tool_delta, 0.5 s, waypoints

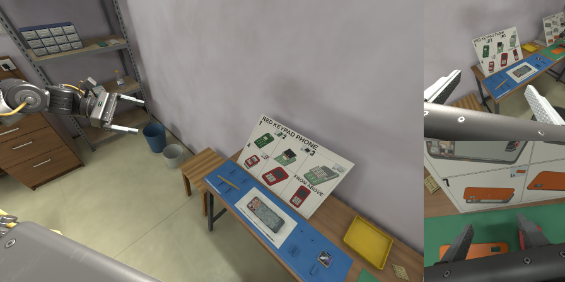R 681 701 -68, 33 90 26, 73 -7 -68, 74. L -250 351 475, 92 38 14, 4 26 -97, 110. Camera 775, 0 70 71, 100 0 0

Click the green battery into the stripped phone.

R494541502481497539500 L500500500
